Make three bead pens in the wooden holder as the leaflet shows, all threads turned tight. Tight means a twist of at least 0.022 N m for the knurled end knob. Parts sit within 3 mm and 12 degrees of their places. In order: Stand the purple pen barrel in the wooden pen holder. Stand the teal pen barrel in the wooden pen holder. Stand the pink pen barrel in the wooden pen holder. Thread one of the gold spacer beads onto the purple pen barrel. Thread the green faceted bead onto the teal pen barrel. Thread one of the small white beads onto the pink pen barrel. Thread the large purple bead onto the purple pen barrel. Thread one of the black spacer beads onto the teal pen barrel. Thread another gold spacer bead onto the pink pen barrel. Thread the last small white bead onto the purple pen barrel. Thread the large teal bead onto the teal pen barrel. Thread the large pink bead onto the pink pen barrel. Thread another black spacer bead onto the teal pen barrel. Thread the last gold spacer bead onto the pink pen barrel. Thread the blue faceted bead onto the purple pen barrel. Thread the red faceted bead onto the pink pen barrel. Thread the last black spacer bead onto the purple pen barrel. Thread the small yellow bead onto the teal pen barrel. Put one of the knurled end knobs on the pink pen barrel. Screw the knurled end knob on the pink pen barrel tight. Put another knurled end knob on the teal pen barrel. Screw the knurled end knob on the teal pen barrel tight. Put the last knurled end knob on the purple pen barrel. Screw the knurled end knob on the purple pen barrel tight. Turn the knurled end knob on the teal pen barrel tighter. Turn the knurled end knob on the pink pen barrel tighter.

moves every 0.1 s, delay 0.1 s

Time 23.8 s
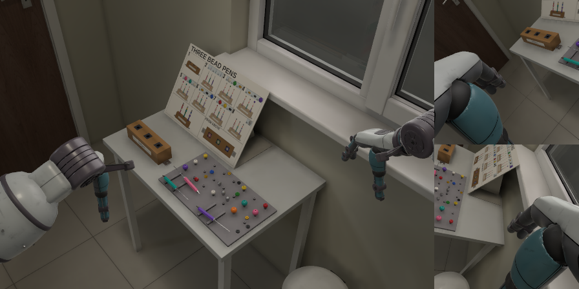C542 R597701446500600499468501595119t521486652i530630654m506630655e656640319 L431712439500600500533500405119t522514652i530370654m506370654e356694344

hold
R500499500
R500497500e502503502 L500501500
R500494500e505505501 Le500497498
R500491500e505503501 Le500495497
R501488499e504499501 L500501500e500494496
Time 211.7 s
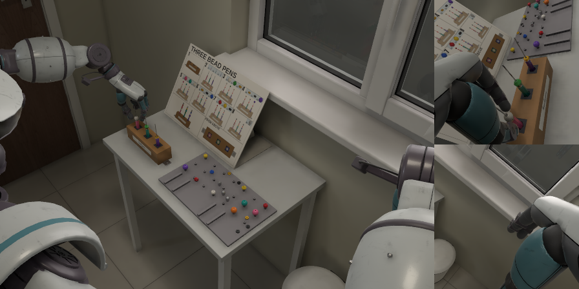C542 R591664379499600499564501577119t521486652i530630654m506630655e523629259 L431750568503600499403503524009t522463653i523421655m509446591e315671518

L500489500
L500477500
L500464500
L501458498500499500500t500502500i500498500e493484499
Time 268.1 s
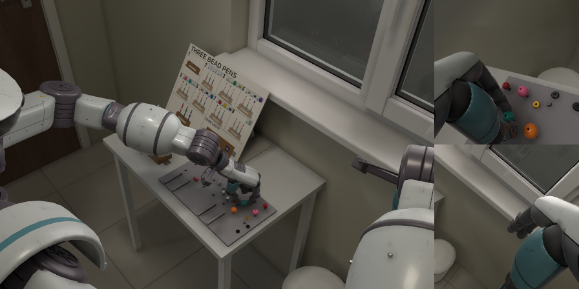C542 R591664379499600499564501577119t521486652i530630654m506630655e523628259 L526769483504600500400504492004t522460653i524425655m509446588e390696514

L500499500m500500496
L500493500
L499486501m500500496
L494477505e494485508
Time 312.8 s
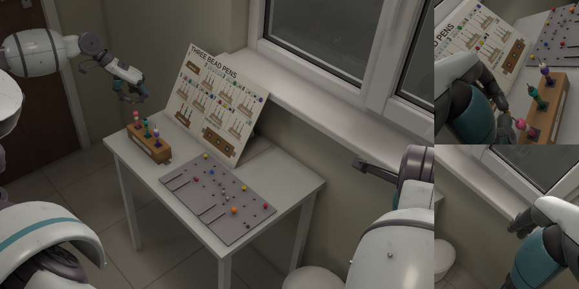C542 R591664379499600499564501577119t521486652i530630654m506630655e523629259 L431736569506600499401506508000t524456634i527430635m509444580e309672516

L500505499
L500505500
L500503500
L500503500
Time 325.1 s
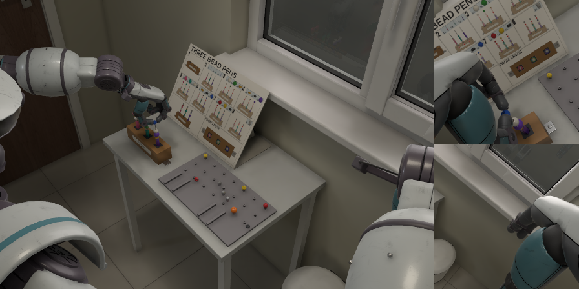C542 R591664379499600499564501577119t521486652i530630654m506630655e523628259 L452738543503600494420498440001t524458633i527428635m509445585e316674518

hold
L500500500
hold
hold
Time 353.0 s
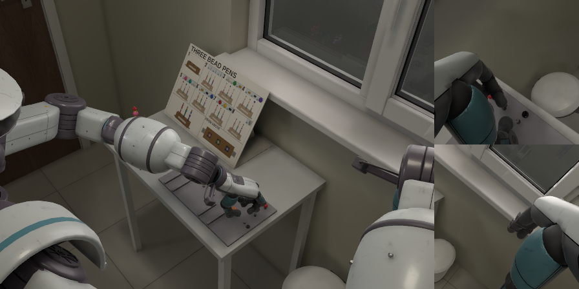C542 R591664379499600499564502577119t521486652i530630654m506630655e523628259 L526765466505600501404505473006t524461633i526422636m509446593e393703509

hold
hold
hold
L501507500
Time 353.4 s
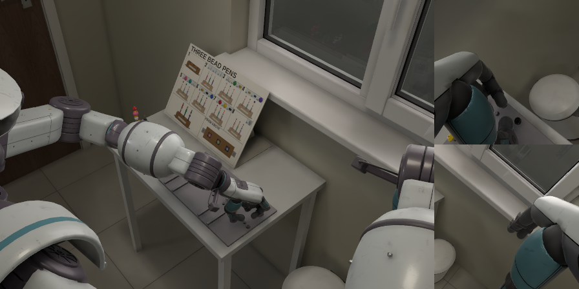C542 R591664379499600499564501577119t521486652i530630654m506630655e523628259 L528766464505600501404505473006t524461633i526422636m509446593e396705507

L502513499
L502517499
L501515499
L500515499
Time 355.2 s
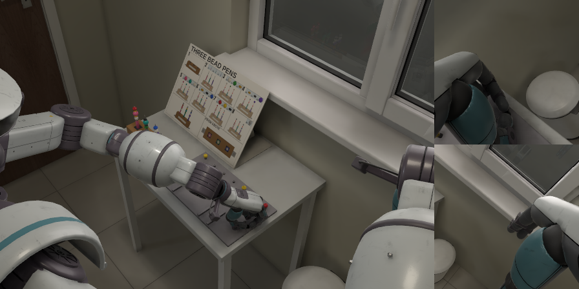C542 R591664379499600499564501577119t521486652i530630654m506630655e523628259 L528775463505600501404506474000t524456634i527430636m509446593e396710504

L500501500i501503498
L500501500t501495498i501504498m500500496
Lm500500496
Lm500500496
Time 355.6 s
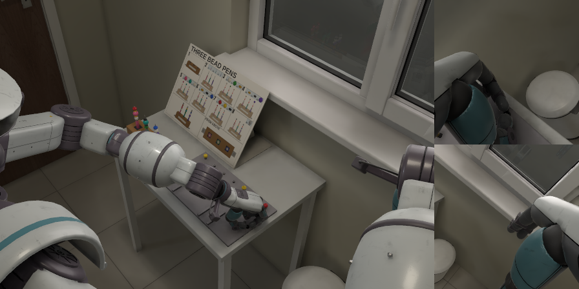C542 R591664379499600499564501577119t521486652i530630654m506630655e523628259 L528775463505600501404506474000t524457633i527430635m509447589e396710504

Lm500500496
L500502500
Lm500500496
L500501500
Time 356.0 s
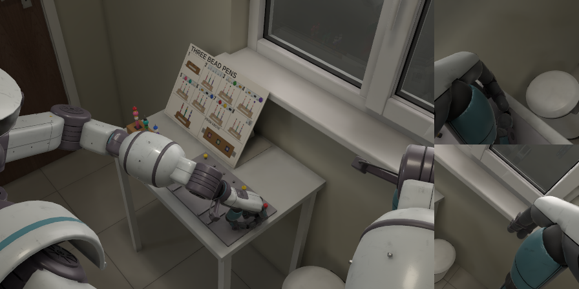C542 R591664379499600499564501577119t521486652i530630654m506630655e523628259 L528775463505600501404506474000t524457633i527430635m509446584e396710504

hold
Lm500498498
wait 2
L500496500
L500492500
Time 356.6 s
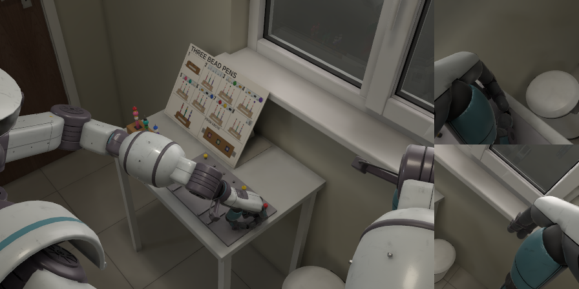C542 R591664379499600499564501577119t521486652i530630654m506630655e523628259 L528775463505600501404506474000t524456633i527430635m509445580e396710504

L501487500
L499484501
L491478510
L481475521e478483517
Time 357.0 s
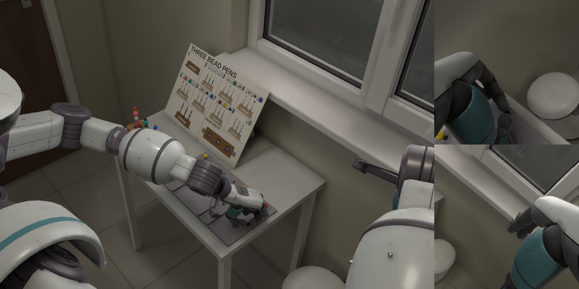C542 R591664379499600499564501577119t521486652i530630654m506630655e523628259 L528771463506600501404506474000t524456633i527430636m509445580e396709505

L472476531e467480521
L466480536e460480521
L463482539e456481520
L463482540e455480518
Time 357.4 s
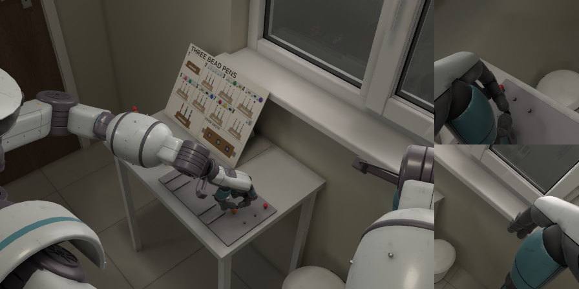C542 R591664379499600499564501577119t521486652i530630654m506630655e523628259 L518762474506600502404506474000t524456633i527430636m509445580e384702512

L463482539e455480516
L463481539e455479513
L463482539e455478511
L464482540e456478509
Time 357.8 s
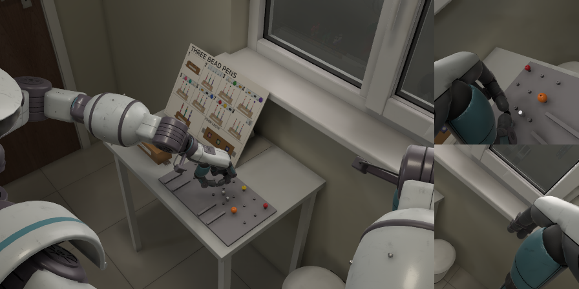C542 R591664379499600499564501577119t521486652i530630654m506630655e523628259 L503754490506600502404506474000t524456633i527430636m509445580e365694519

L463483539e456479507
L463483539e456480504
L463484540e457479502
L463485540e458479500
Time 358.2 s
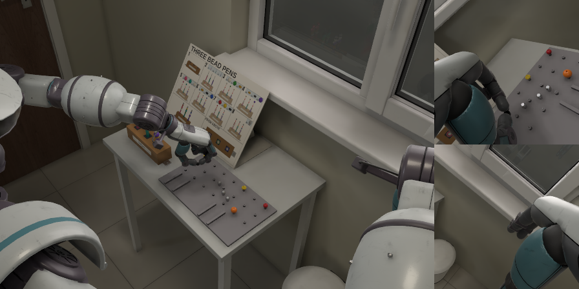C542 R591664379499600499564501577119t521486652i530630654m506630655e523628259 L488747506506600502404506474000t524456633i527430636m509445580e347685522

L463486540e459482498
L462487540e460481497
L462488540500500500500e461483495
L463487540e464483494
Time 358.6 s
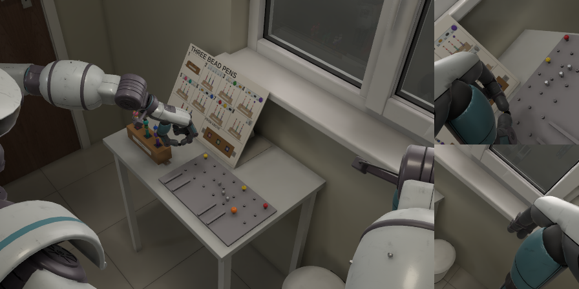C542 R591664379499600499564501577119t521486652i530630654m506630655e523628259 L473741522506600502404506474000t524456633i527430636m509445580e331677522

L463487540e467485493
L464488539e469487492
L470490532e476489493
L479492523
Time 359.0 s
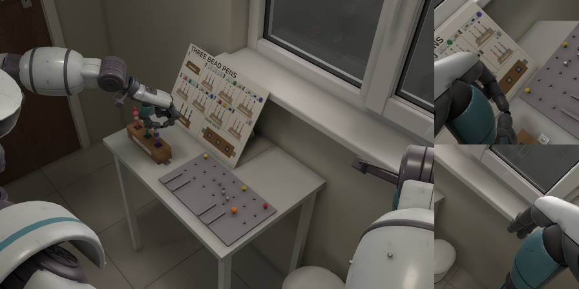C542 R591664379499600499564501577119t521486652i530630654m506630655e523628259 L457736538506600502404506474000t524456633i527430636m509445580e317671519

L489497512
L496499505
hold
hold
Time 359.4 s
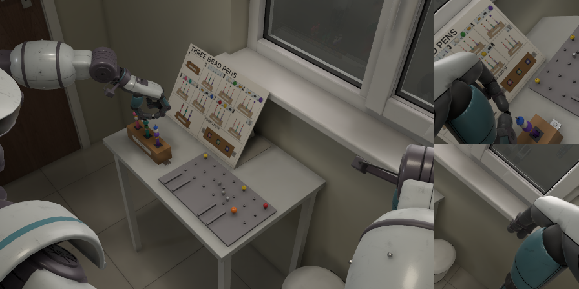C542 R591664379499600499564501577119t521486652i530630654m506630655e523628259 L452734545506600502404506474000t524456633i527430636m509445580e312669517

hold
hold
L501502499
L501504498
L501506498
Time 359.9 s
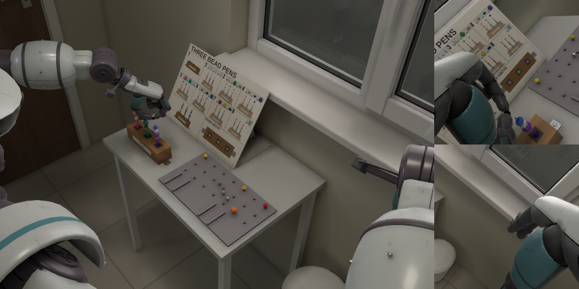C542 R591664379499600499564501577119t521486652i530630654m506630655e523628259 L452734545506600502404506474000t524456633i527430636m509445580e312669517

L501506499
L501505499
L501505499
L501505499
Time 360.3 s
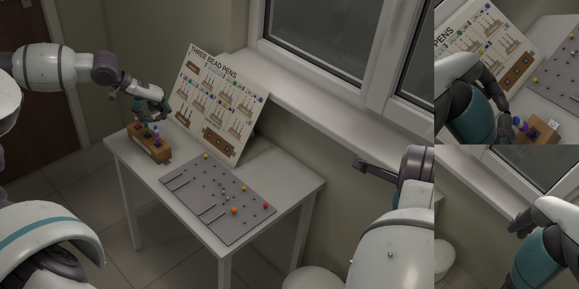C542 R591664379499600499564501577119t521486652i530630654m506630655e523628259 L452736544506600502404506474000t524456633i527430636m509445580e313670517

L500505499
L500504500
L500503500
L500502500
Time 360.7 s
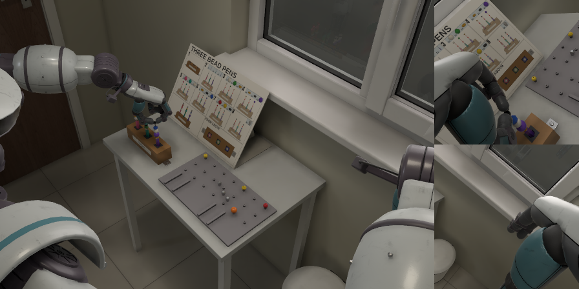C542 R591664379499600499564501577119t521486652i530630654m506630655e523628259 L452738544506600502404506474000t524456633i527430636m509445580e313671517

L500502500
L500502500
L500502500
L500502500
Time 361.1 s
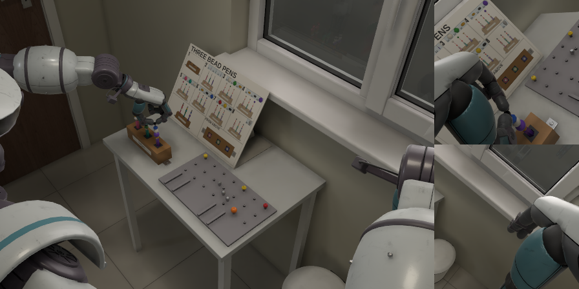C542 R591664379499600499564501577119t521486652i530630654m506630655e523628259 L452739544506600502404506474000t524456633i527430636m509445580e313671517

L500503500
L500504500
L500504500
hold
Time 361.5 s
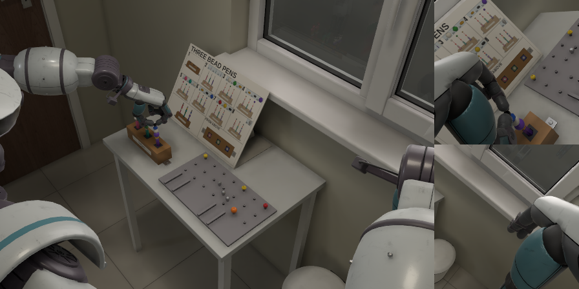C542 R591664379499600499564501577119t521486652i530630654m506630655e523628259 L452740544506600502404506474000t524456633i527430636m509445580e313672517

hold
hold
Lt500498499i500502499
Lt500501500i500501500
Li500499500
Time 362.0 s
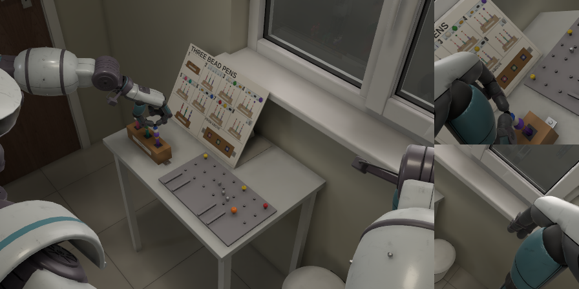C542 R591664379499600499564501577119t521486652i530630654m506630655e523628259 L452741544506600502404506474000t524456633i527430636m509445580e313672517

Lt500501500
Lt500502500i500498500
Lt500504500i499494500m500501505
Li499494500m500501509
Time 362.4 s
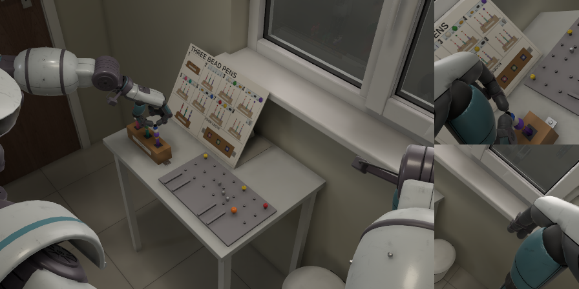C542 R591664379499600499564501577119t521486652i530630654m506630655e523628259 L452741544506600502404506474001t524458633i527429636m509445580e313672517

Lt500502500m500502509
Lm500500507
Lm500500505
hold
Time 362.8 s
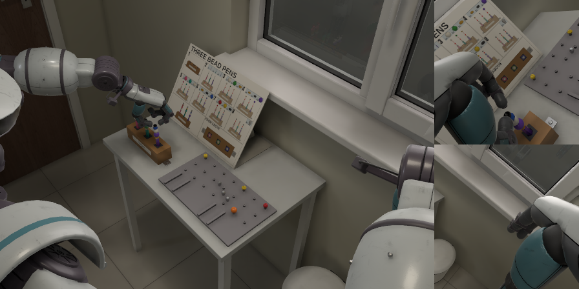C542 R591664379499600499564501577119t521486652i530630654m506630655e523628259 L452741544506600502404506474006t524461633i526423636m509446589e313672517

hold
hold
L502493500
L504486499
L513481498
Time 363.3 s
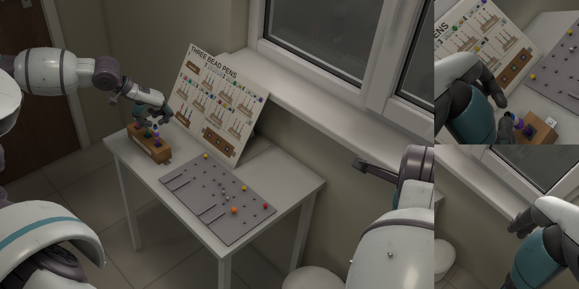C542 R591664379499600499564501577119t521486652i530630654m506630655e523628259 L453740544506600502404506474006t524461633i526423636m509446592e313672517

L520481497
L521484497
L515488498e512496505
L508494499e507496503
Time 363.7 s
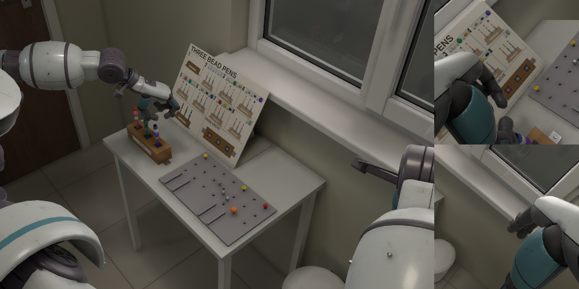C542 R591664379499600499564501577119t521486652i530630654m506630655e523628259 L459733543506600502404506474006t524461633i526423636m509446592e319671519

hold
L500500500
hold
L500500500
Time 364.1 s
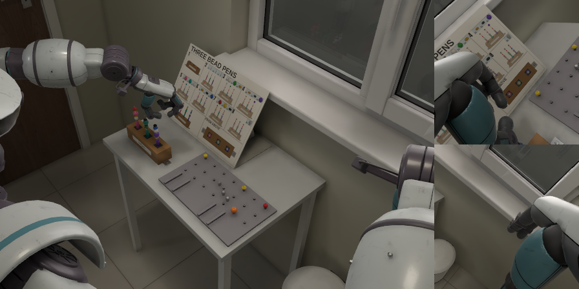C542 R591664379499600499564501577119t521486652i530630654m506630655e523628259 L461731543506600502404506474006t524461633i526423636m509446592e320670520

Lt500503505i498494507
Lt500517516i496479517
Lt502537520i496460518
Lt500544514i497459510
Lt500533504i500470500
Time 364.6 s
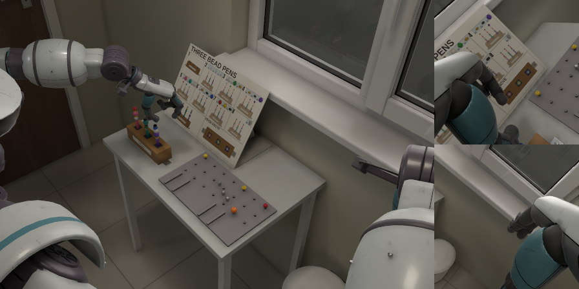C542 R591664379499600499564501577119t521486652i530630654m506630655e523628259 L461731542506600502404506474034t525477649i522401653m509446592e320670520

Lt496518498i500486497
Lt497508498
hold
hold
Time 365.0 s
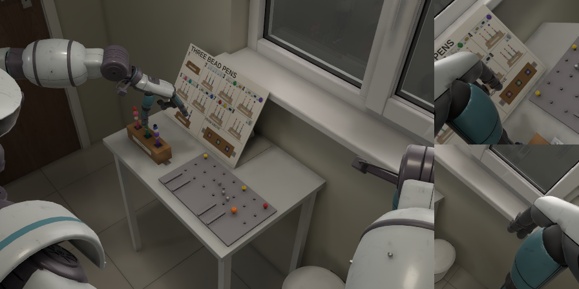C542 R591664379499600499564501577119t521486652i530630654m506630655e523628259 L461731542506600502404506474081t523510653i522372653m509446592e320670520

Lt500501500
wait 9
L512500499500501500500t500496501i500509502
L524502498500503500500t500493501i500513502
L534516497500504501500t500490502i500515502
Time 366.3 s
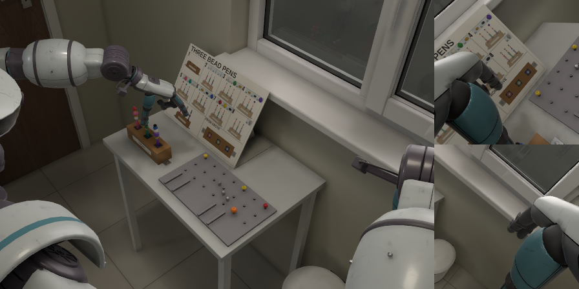C542 R590664379499600499564501577119t521486652i530630654m506630655e523628259 L462731542506600502404506474084t522514652i522372653m509446592e322670520

L537532497500505501500t500488501i500512501
L539542497500505501500t500490500i500511500e541518505
L538543497500505500500i500511500e541518503
L538541497500505500500t500497499i500510500
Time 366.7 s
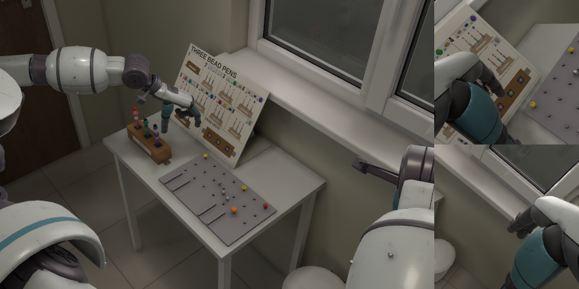C542 R591664379499600499564502577119t521486652i530630654m506630655e523628259 L477742541504600501402504481061t522499655i522390655m509446592e337676523

L536541496500505500500t500495500i500510500
L530534497501504500500t500491500i500511500
L522525498501503500500t499489500i500511500
L512512499t500489500i501511500
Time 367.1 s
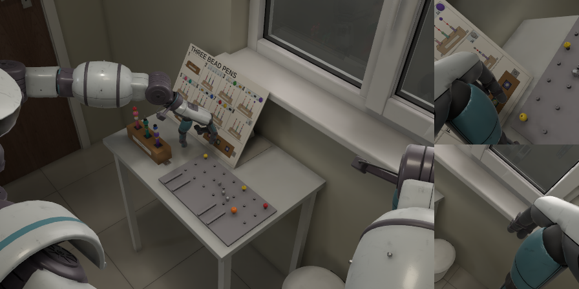C542 R591664379499600499564502577119t521486652i530630654m506630655e523628259 L491758540503600500401503487049t522493654i522403655m509446592e353684523

L504505499t500489500i501511500
Lt500489500i501506500
L499500500t500490500i501506500
Lt500489500
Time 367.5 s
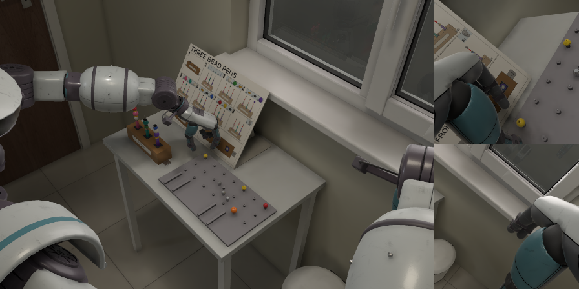C542 R591664379499600499564501577119t521486652i530630654m506630655e523628259 L494761540503600500401503489029t522480653i523416655m509446592e356686522

Lt500489500
Lt500499499i500503499
Lt500497499i500506499m500500498
Lt500498500i499500500m500500501
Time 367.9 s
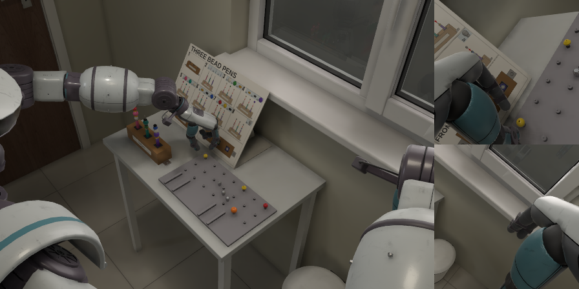C542 R591664379499600499564501577119t521486652i530630654m506630655e523628259 L494761540504600500401504489016t522469653i523419655m509446592e356686522

hold
Lt500496500
Li500502499m500499500
Li500499500
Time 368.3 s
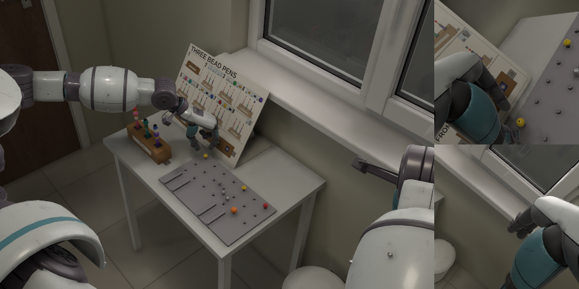C542 R591664379499600499564501577119t521486652i530630654m506630655e523628259 L494761540504600500401504489014t522467653i523420655m509446593e356686522

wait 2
L500506498
L501512496
L501516495e503505499
L501515498e503504499
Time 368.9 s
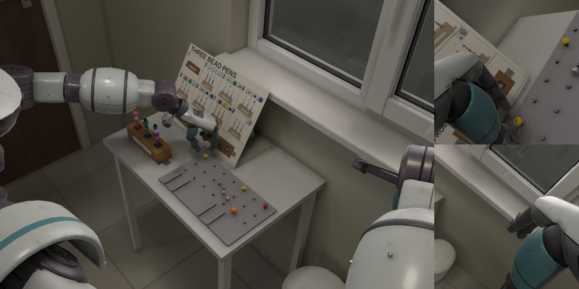C542 R591664379499600499564501577119t521486652i530630654m506630655e523628259 L494763539504600500401504489012t522465653i523419655m509445593e356687522

L500515499e503504499
L500513500
L500508500
L500503500
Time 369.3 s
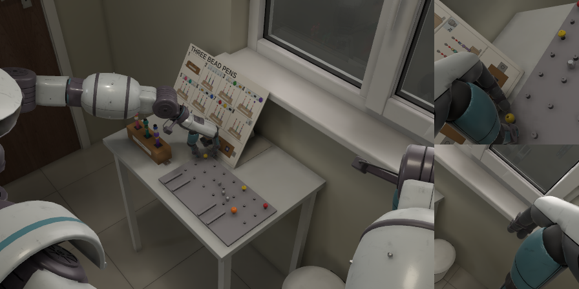C542 R591664379499600499564501577119t521486652i530630654m506630655e523628259 L494769538504600500401504489012t522465653i523419655m509445593e358689521

hold
Li500501500
Lt500496500i501504500
hold
Li500504500
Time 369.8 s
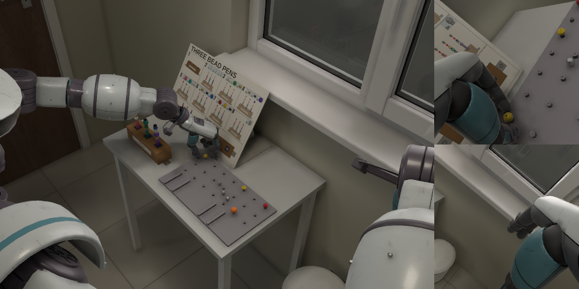C542 R591664379499600499564501577119t521486652i530630654m506630655e523628259 L494770538504600500401504489011t522464653i523420655m509445593e358689521

Lt500497500i500504500
Lt500497500i500504500
Lt500497500i501504500
Lt500497500i501505500
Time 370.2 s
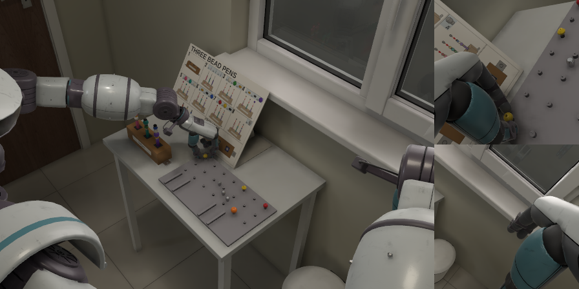C542 R591664379499600499564501577119t521486652i530630654m506630655e523628259 L494770538504600500401504489004t522460653i524425655m509445593e358689521

Lt499499500i500502500
Lt500496499i500505498m500501498
Lt501492498i501508497m500501496
hold
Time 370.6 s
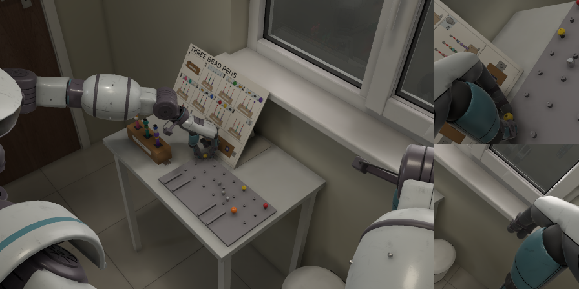C542 R591664379499600499564501577119t521486652i530630654m506630655e523628259 L494770538504600500401504489003t521459653i524427655m509445592e358689521

Lt501491497i501509497m500500496
Lm500500496
Lm500500496
Lt501491498m500500496
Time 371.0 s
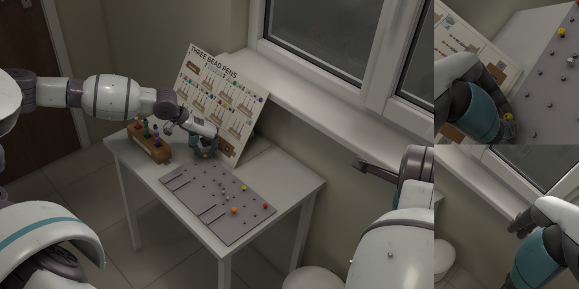C542 R591664379499600499564501577119t521486652i530630654m506630655e523628259 L494770538504600500401504489001t521458653i524428654m509446587e358689521

hold
L500499500i501508498m500500496
L500493500
L499486500m500500496
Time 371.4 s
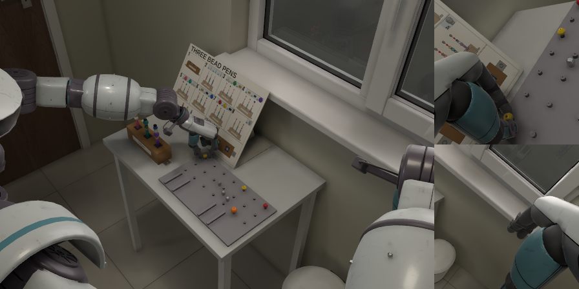C542 R591664379499600499564501577119t521486652i530630654m506630655e523628259 L494770538504600500401504489001t521458653i524428655m509446583e358689521

L495476502
L489469504500499500500m500499498
L476465509500498500500
L463467513500497500500e463480503
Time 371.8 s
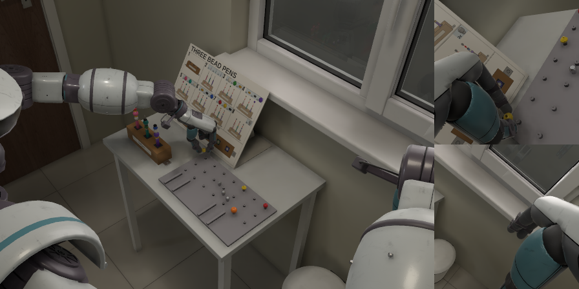C542 R591664379499600499564501577119t521486652i530630654m506630655e523628259 L493763539504600500401504488001t521458653i524428655m509446579e354686522

L456469515499497500500e457479501
L455468516499497500500e456479499
L456468516499497500500e458481497
L456469516499497501500e458482495
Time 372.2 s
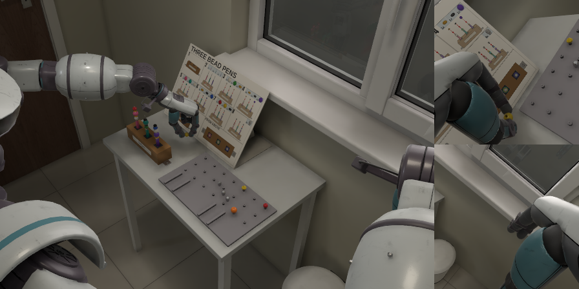C542 R591664379499600499564501577119t521486652i530630654m506630655e523628259 L476748545504600501401504484002t521458653i524428655m509445579e338678523

L456468515499497501500e461482494
L455468516500497501500e460482492
L454471517500497500500e461483490
L455477516499497500500
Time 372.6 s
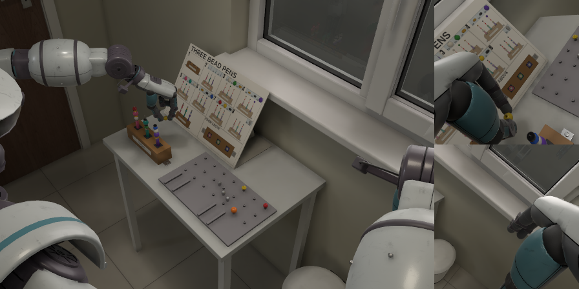C542 R591664379499600499564501577119t521486652i530630654m506630655e523628259 L461736550504600501402504480002t521458653i524428655m509445579e321671520

L462488514499497500500
L471499510
L484504505500499501500
L495502502
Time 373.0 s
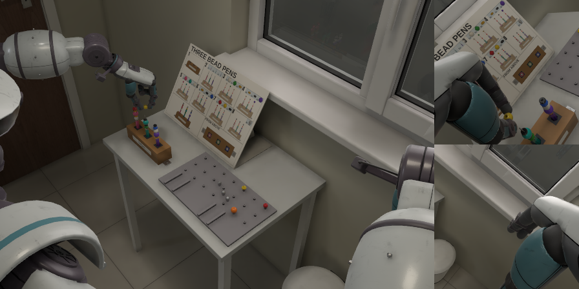C542 R590664379499600499564501577119t521486652i530630654m506630655e523628259 L442729556504600501403505476002t521458653i524428655m509445579e308667516

Lt502491497m500499500
hold
hold
L500502500
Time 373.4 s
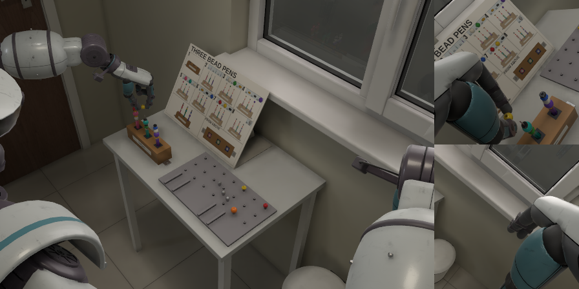C542 R591664379499600499564501577119t521486652i530630654m506630655e523628259 L441729557504600501403504475002t522458653i524428655m509444579e307667516

L500504499
L501505498
L501505497
L501505497
